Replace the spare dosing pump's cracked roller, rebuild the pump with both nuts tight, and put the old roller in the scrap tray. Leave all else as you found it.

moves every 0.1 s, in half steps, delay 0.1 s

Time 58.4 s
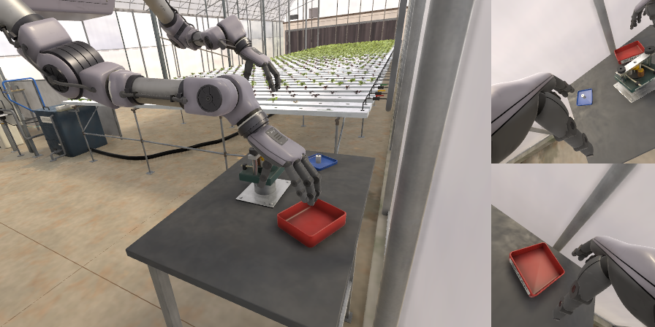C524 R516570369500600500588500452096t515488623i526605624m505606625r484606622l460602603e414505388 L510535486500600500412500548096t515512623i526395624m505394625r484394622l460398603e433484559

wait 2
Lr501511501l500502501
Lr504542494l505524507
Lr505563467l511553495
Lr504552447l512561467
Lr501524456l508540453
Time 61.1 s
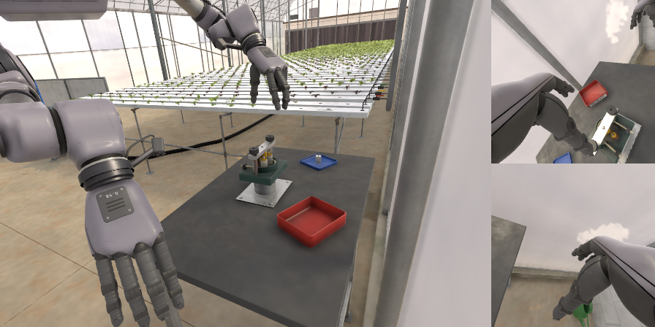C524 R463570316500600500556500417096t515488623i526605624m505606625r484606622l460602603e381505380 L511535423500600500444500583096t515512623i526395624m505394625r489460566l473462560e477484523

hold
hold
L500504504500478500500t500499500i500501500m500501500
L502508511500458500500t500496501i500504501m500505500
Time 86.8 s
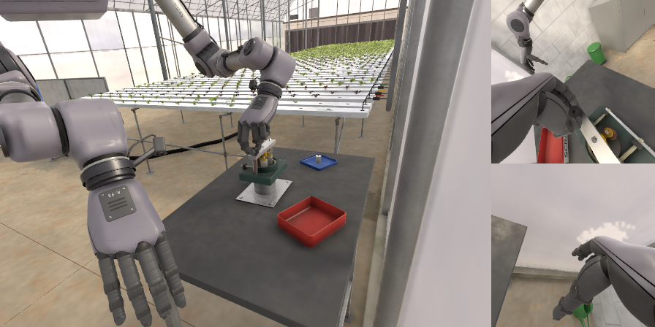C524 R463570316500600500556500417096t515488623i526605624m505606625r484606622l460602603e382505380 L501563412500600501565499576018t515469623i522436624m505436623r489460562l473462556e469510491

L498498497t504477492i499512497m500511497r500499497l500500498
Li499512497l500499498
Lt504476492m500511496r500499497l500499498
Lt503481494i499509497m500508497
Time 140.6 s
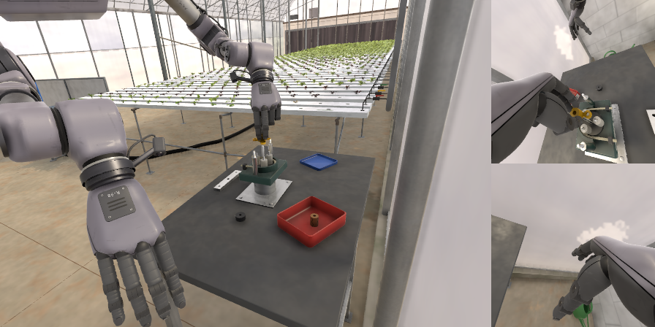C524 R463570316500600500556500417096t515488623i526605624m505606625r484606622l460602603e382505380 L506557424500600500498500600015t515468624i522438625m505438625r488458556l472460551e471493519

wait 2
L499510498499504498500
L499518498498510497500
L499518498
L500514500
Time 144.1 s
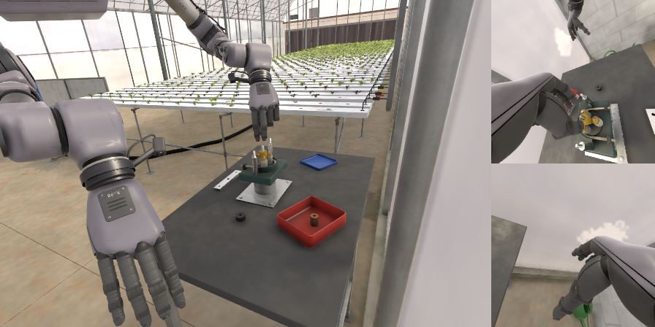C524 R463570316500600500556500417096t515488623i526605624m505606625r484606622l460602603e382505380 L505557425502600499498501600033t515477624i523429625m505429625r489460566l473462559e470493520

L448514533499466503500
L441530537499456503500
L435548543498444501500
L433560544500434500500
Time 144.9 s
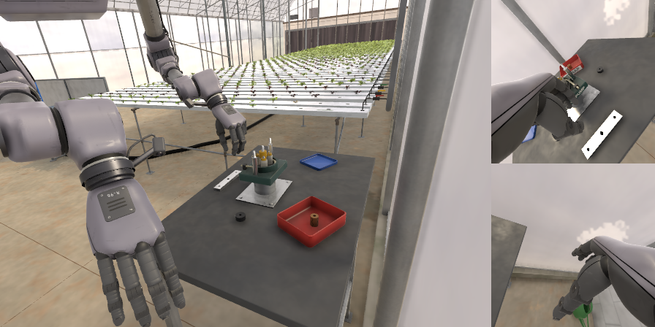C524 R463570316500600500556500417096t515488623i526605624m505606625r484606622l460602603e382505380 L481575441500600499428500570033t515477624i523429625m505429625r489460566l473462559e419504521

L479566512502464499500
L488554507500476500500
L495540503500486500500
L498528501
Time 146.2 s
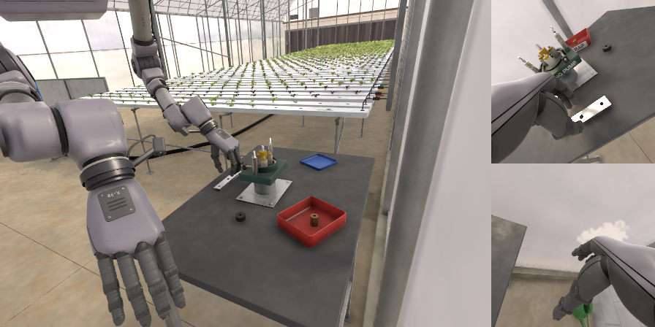C524 R463570316500600500556500417096t515488623i526605624m505606625r484606622l460602603e382505380 L477594444500600500413500550033t515477624i523429625m505429625r489460566l473462559e407509509

L500530500
L500522500
hold
L500504500
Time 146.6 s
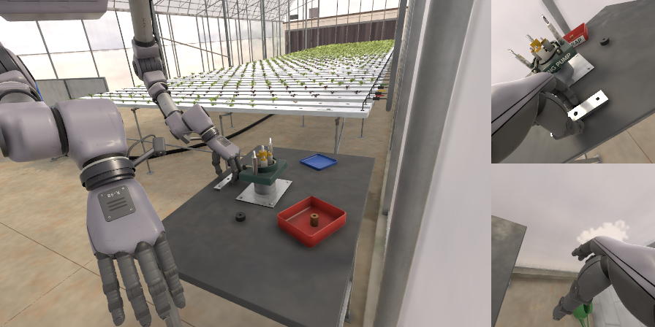C524 R463570316500600500556500417096t515488623i526605624m505606625r484606622l460602603e382505380 L477600444500600500413500550033t515477624i523429625m505429625r489460566l473462559e409510507

hold
L500500500
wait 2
Lt500498500i500503500m500503500
L500500500500498500500t500494500i499506500m500507500
Lt500491500i499509500m500510500
Lt500491500i500504500m500505500
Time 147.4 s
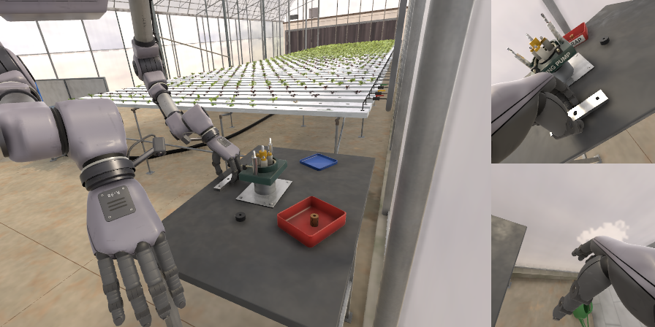C524 R463570316500600500556500417096t515488623i526605624m505606625r484606622l460602603e382505380 L477600444500600500413500549028t515475624i522432625m505432625r489460566l473462559e409511507

Lt500502500i500505500m500501500
L500498500t501496498i500502499m500502498
L500490500t501489496i500505498m500506497r500500497l500500498
L500476500500502500500t502482495i500506498m500508497
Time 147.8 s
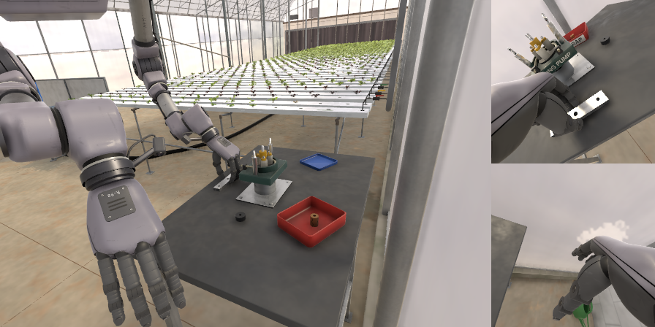C524 R463570316500600500556500417096t515488623i526605624m505606625r484606622l460602603e382505380 L477600444500600500413500549022t515473624i522437626m505436625r489460566l473462559e409511507

L500462500r500500497l500500497
L502452499i499507498r500500497
L509436495t501486496i499508498m500508497l500500498
L515424491r500500497l500500498
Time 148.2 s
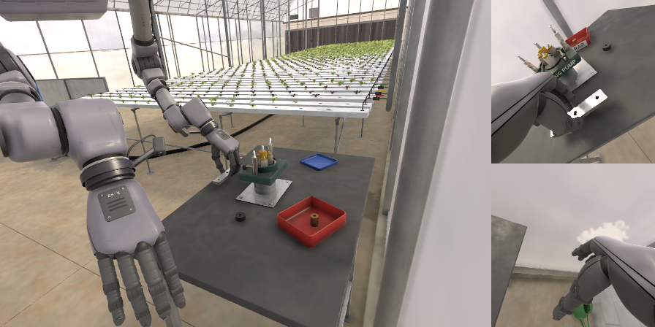C524 R463570316500600500556500417096t515488623i526605624m505606625r484606622l460602603e382505380 L477593443500600500413500550019t515470624i522436625m505436625r489460562l473462556e407509510

L525416483r500500497l500500498
L534412475500498500500
L546414468r500499497l500499498
L556420462
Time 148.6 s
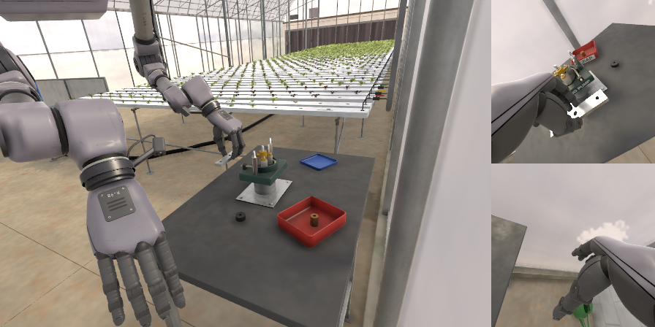C524 R463570316500600500556500417096t515488623i526605624m505606625r484606622l460602603e382505380 L482575440500600500413500549019t515470624i522436625m505437625r489460559l473462554e409508512

L562428456
L564438455r500499499l500499498
L559452458
L556462462502498499500
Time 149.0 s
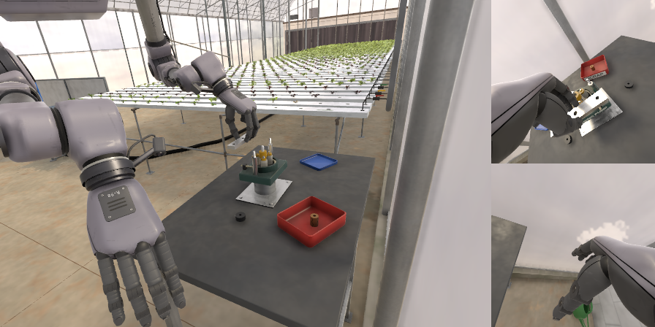C524 R463570316500600500556500417096t515488623i526605624m505606625r484606622l460602603e382505380 L495560432500600500413500549019t515470624i522436625m505437625r488459557l473461552e424512509

L546476468
L538484473
L526498485
L514506492
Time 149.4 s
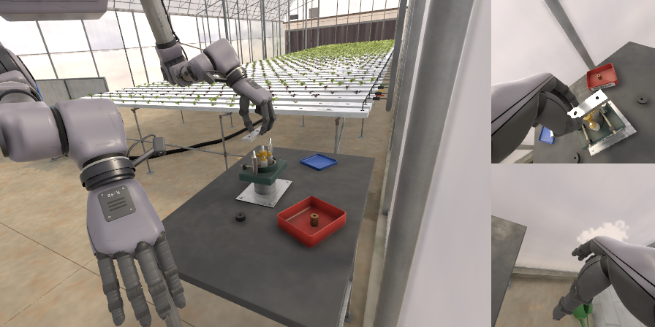C524 R463570316500600500556500417096t515488623i526605624m505606625r484606622l460602603e382505380 L505554425500600500412500548019t515470624i522436625m505437625r488458556l472461551e436515503

hold
hold
L500502500
hold
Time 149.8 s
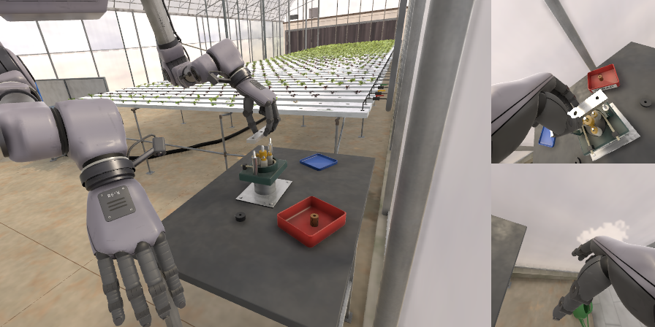C524 R463570316500600500556500417096t515488623i526605624m505606625r484606622l460602603e382505380 L507555424500600500412500548019t515470624i522436625m505437625r488458556l472461551e438516501

L500500500
hold
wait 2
L500510500499502498500
L500520500499504498500
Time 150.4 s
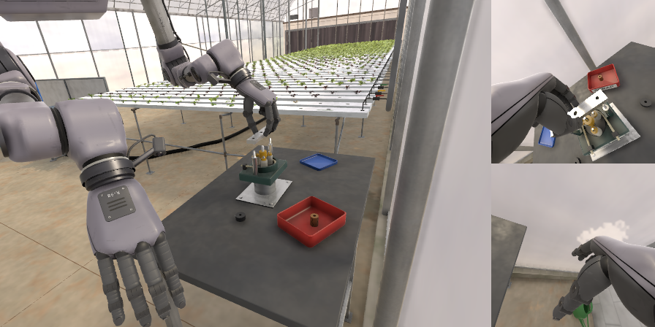C524 R463570316500600500556500417096t515488623i526605624m505606625r484606622l460602603e382505380 L507555424500600500412500548019t515470624i522436625m505437625r488458556l472461551e438516501

L500524500499504498500
L500524500
L500520500
L500516500
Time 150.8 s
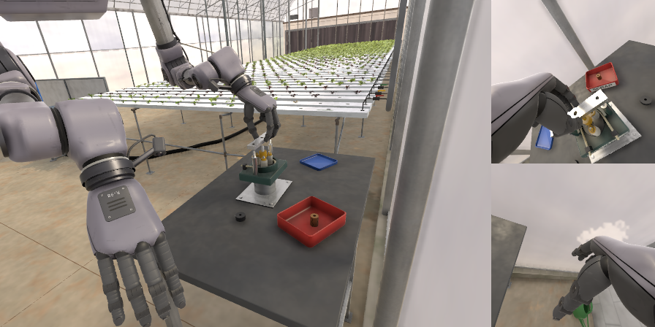C524 R463570316500600500556500417096t515488623i526605624m505606625r484606622l460602603e382505380 L507560423501600500414501550019t515470624i522436625m505437625r488458556l472461551e436516501

L502514499
L500518500
L500520500
L500520500
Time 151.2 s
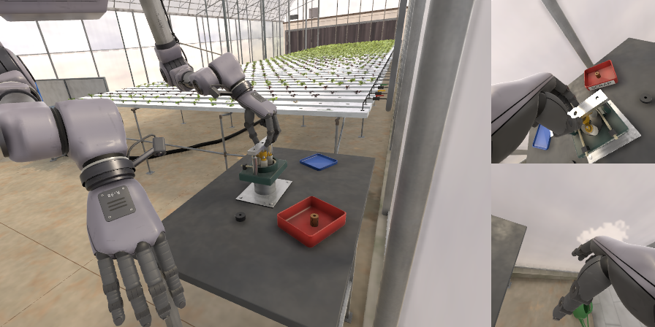C524 R463570316500600500556500417096t515488623i526605624m505606625r484606622l460602603e382505380 L507563423501600500414501550019t515470624i522436625m505437625r488458556l472461551e435516501

L500512500
L500504500
hold
hold
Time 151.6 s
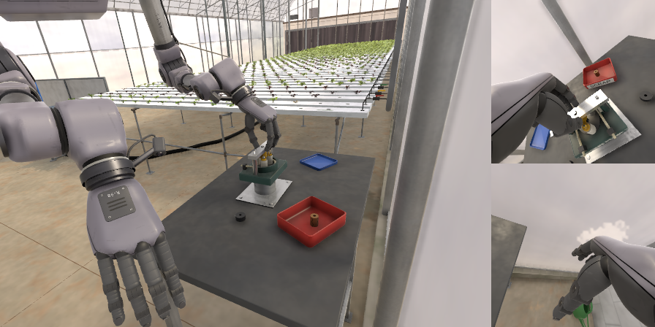C524 R463570316500600500556500417096t515488623i526605624m505606625r484606622l460602603e382505380 L507566423501600500413502550019t515470624i522436625m505437625r488458556l472461551e434516500

hold
Lt500493499i500504499m500504499
Lt500501500i500501500m500501500
Li500499500m500499500
hold
Lt500500499i500498500m500498500
hold
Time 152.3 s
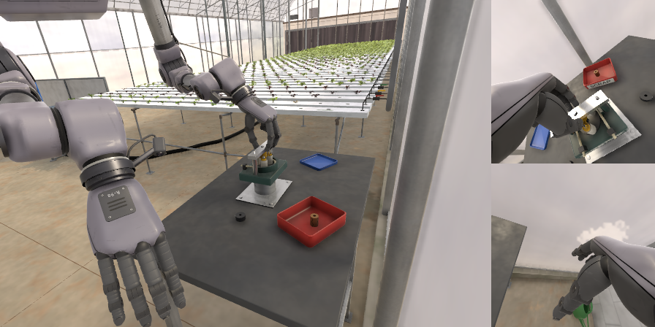C524 R463570316500600500556500417096t515488623i526605624m505606625r484606622l460602603e382505380 L507566423501600500413501550022t515473624i522435625m505435625r488458556l472461551e434516500

Lt500505500i500495500m500495500
L500498500t500506501i501495500m500494500r500501505l500501504
L500488500t500505501r500502506l500502506
L500474500t500501501r500502507l500501507
L499462498500502500500i500499500r500501505
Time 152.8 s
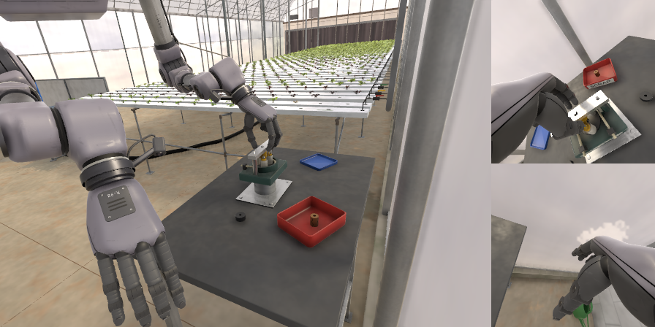C524 R463570316500600500556500417096t515488623i526605624m505606625r484606622l460602603e382505380 L507565423501600500413501550033t515478624i523430626m505429625r488459560l473462554e434516500

L497456495r500500504l500500503
L492464482500504500500
L481478465500508500500
L470500446501512502500
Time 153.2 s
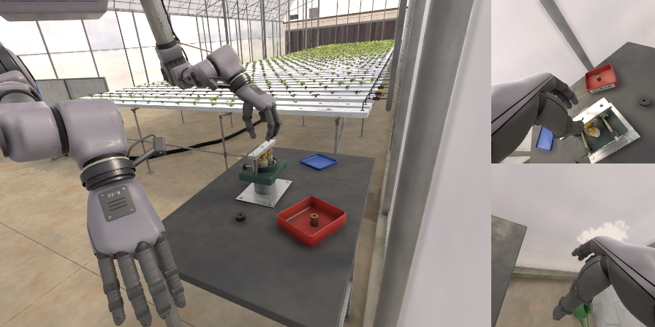C524 R463570316500600500556500417096t515488623i526605624m505606625r484606622l460602603e382505380 L506557422502600499414502552034t515477625i523429626m505428625r489460565l473462559e435516500

L463518434501516502500t500501500
L460538424500520500500
L459552422500524500500
L457566423500528500500
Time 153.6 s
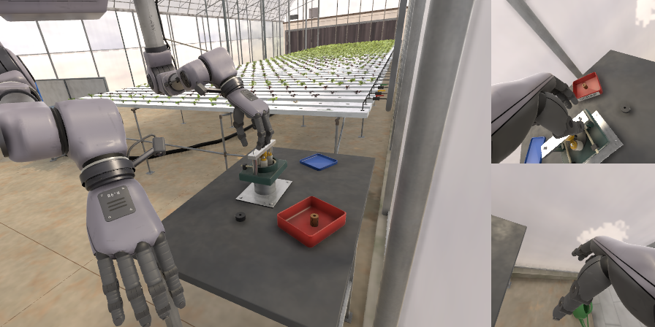C524 R463570316500600500556500417096t515488623i526605624m505606625r484606622l460602603e382505380 L499560409501600500421501561034t515478625i523429626m505428625r489460566l473462559e426521484

L460574428500528500500
L469578444499524503500
L475578454499520503500
L485570471500514500500
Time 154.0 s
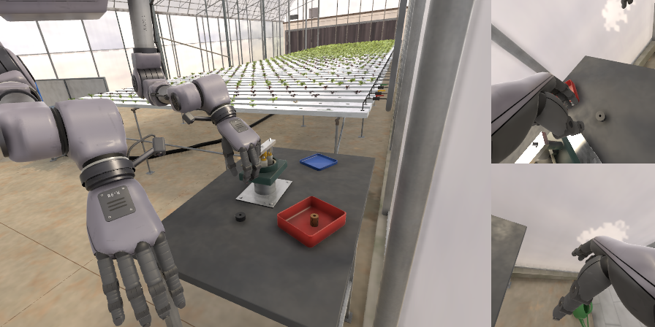C524 R463570316500600500556500417096t515488623i526605624m505606625r484606622l460602603e382505380 L491576394500600500434500575034t515478625i523429626m505428625r489460566l473462559e420522471

L490558483499510498500
L496544493498506501500
L499532498
L501516502
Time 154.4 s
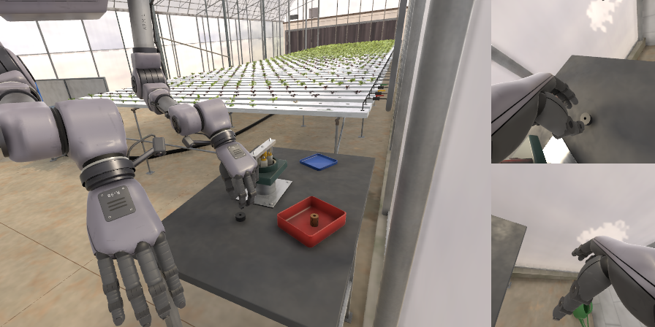C524 R463570316500600500556500417096t515488623i526605624m505606625r484606622l460602603e382505380 L488588389500600500441500581034t515478625i523429626m505428625r489460566l473462559e421522467

hold
hold
hold
hold
L500510500
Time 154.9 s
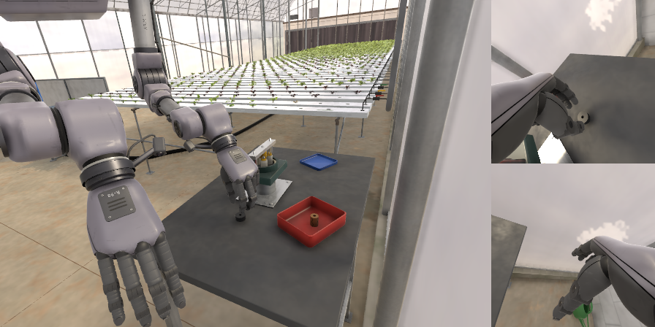C524 R463570316500600500556500417096t515488623i526605624m505606625r484606622l460602603e382505380 L488590389500600500441500581034t515478625i523429626m505428625r489460566l473462559e422522467

L498522501
L498532501
L500534500
L500528500
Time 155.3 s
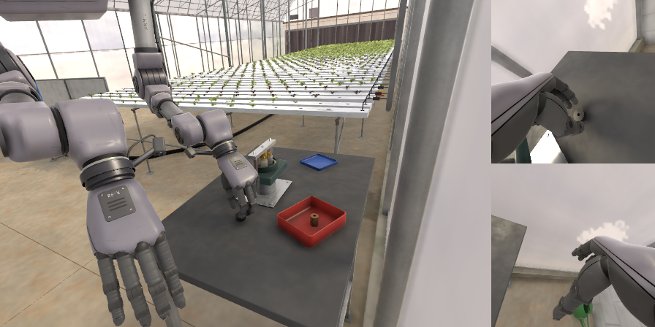C524 R463570316500600500556500417096t515488623i526605624m505606625r484606622l460602603e382505380 L488596389499600500441500581034t515478625i523429626m505428625r489460566l473462559e423522466

L500522500
L500512500
L500504500
hold
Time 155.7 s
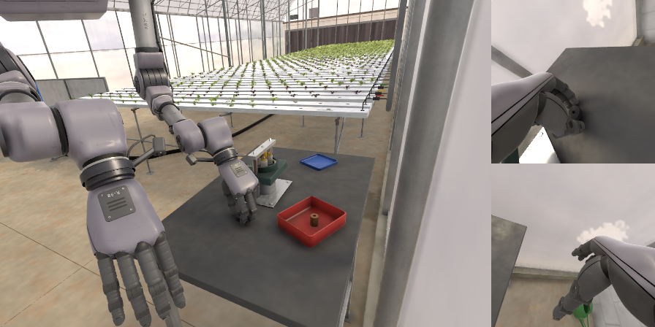C524 R463570316500600500556500417096t515488623i526605624m505606625r484606622l460602603e382505380 L488599389499600500441500581034t515478625i523429626m505428625r489460566l473462559e424522465

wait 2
Lt500495500i500504500m500504500
Lt500494500i499508500m500507500
Lt500494500i499506500m500510500
Lt500494500i499506500m500505500
Lt500495500i500505500m500505500
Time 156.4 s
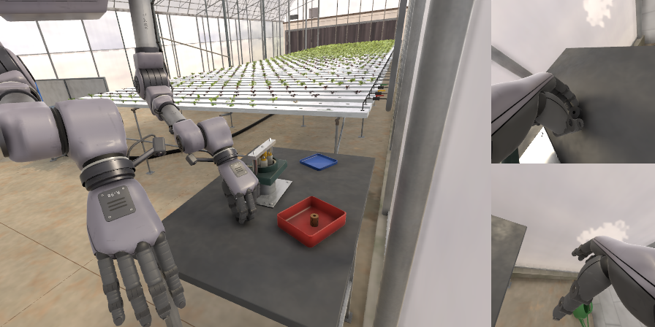C524 R463570316500600500556500417096t515488623i526605624m505606625r484606622l460602603e382505380 L488599389500600500441500581023t515473625i522435626m505435626r489460566l473462559e424522465

L500498500500498500500t501495498i500503499m500502498
L500488500500486500500t501487496i500506498m500506497r500500498l500500498
L500476500500474500500t502484494i500506497m500507496r500500497
L500460500500462500500t501485496l500500497
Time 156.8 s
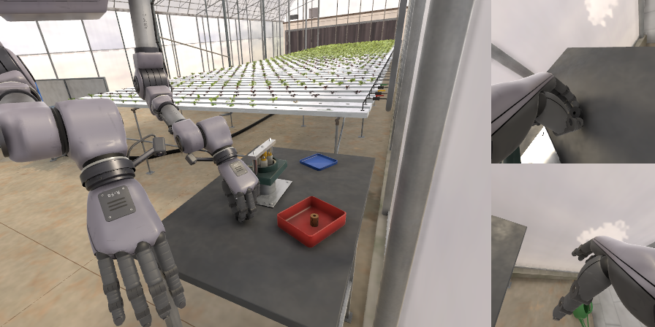C524 R463570316500600500556500417096t515488623i526605624m505606625r484606622l460602603e382505380 L488598389500600500437500578020t515471624i522437625m505437625r489460565l473462559e423522465

L501446502500460500500i499507498m500508497r500500497
L504432507500472500500t501485496i499508498r500500497l500500498
L507424512t501482495i499509498m500509497l500500498
L511418519502492499500t502480494i499510497m500510496r500500497l500500498
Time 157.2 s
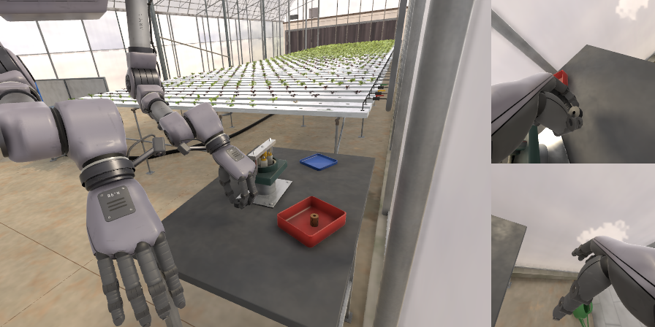C524 R463570316500600500556500417096t515488623i526605624m505606625r484606622l460602603e382505380 L488587390499600499420500560018t515470624i522437625m505437625r489460561l473462556e417521464

L514418524502486499500t502479493m500511496l500500498
L518420534500480500500r500499497l500499498
L522426541500476500500t502480493l500499498
L524438541500470500500
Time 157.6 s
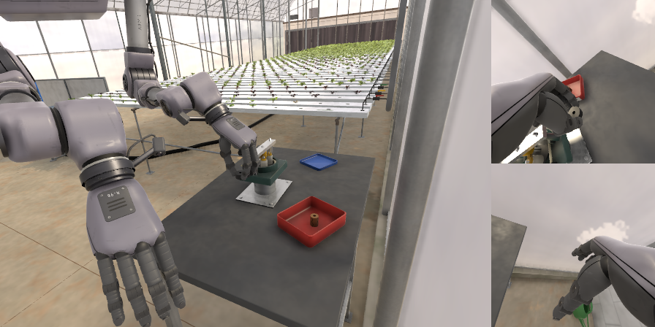C524 R463570316500600500556500417096t515488623i526605624m505606625r484606622l460602603e382505380 L491572394500600500416500554018t515470624i522437625m505437625r489460559l473462554e415521467

L522450538500462500500r500499499l500499498
L520460534503456501500
L518468531503450501500
L514478524500434500500r500499499l500499499
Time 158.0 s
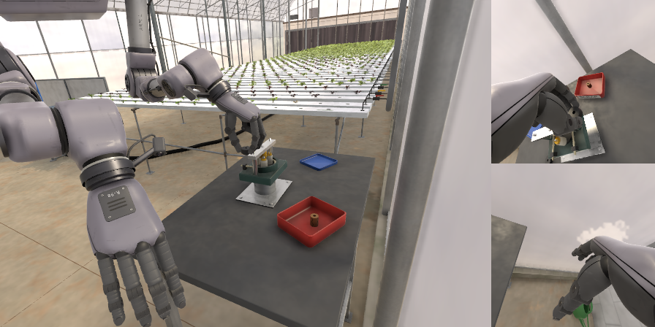C524 R463570316500600500556500417096t515488623i526605624m505606625r484606622l460602603e382505380 L496558404500600499404500527018t515470624i522437625m505436625r488458557l472461551e416521468

L511486519500420500500
L509490515502414499500
L512490516503412501500
L512494516503416501500
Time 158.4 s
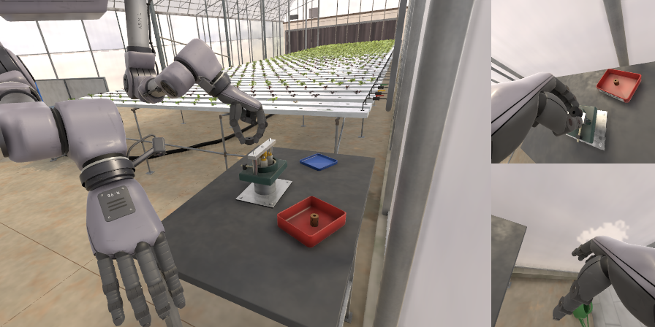C524 R463570316500600500556500417096t515488623i526605624m505606625r484606622l460602603e382505380 L498554409500600499404500474018t515470624i522437625m505436625r488457556l472460550e418521460

L512498516502422499500
L506504510500438500500
L502508503501458502500
L502506499503478501500
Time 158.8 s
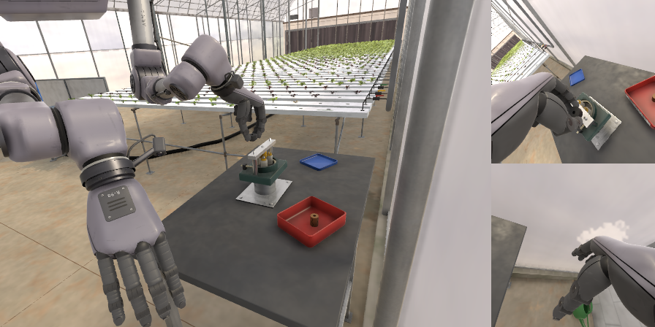C524 R463570316500600500556500417096t515488623i526605624m505606625r484606622l460602603e382505380 L500554412501600499432500427018t515470624i522437625m505436625r488457556l472460550e427520451

Lt501487496i499507498m500509497
L500500500
hold
Lt501486496
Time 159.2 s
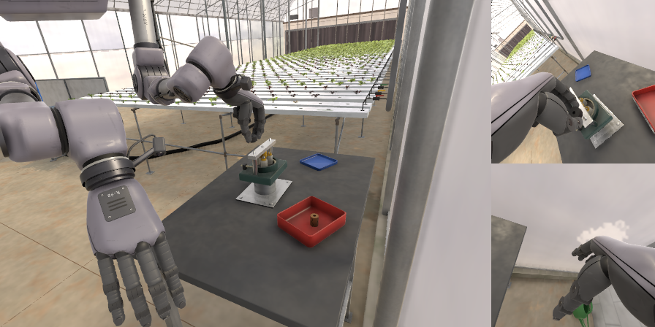C524 R463570316500600500556500417096t515488623i526605624m505606625r484606622l460602603e382505380 L501554412501600500440501420018t515470624i522437625m505437626r488457556l472460550e429520449

hold
hold
L500510500502500499500
L502520499503500498500
L501524497
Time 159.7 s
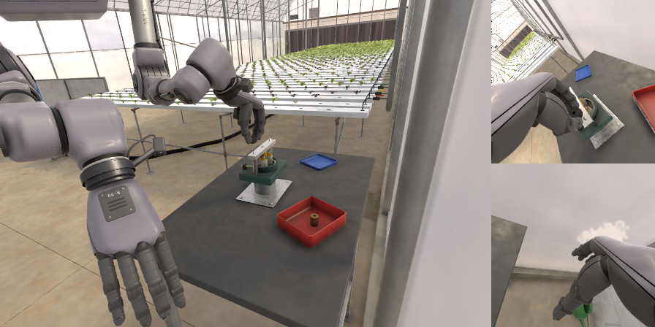C524 R463570316500600500556500417096t515488623i526605624m505606625r484606622l460602603e382505380 L501556412501600501440502420018t515471624i522438625m505437626r488457556l472460550e429520449

L500524500
L500520500
L500514500
L500510500
